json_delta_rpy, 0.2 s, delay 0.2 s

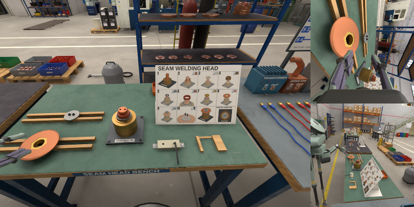R 536 456 124, 85 -25 -47, 46 -9 88, 50. Base. Head -4 40. Camera 241 -5 537, 76 -5 -64, -6 -100 0

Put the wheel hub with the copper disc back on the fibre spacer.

{"arm": {"position": {"x": -7.8, "y": 12.8, "z": -26.7}, "rotation": {"roll": -1.3, "pitch": -5.2, "yaw": -1.1}}}
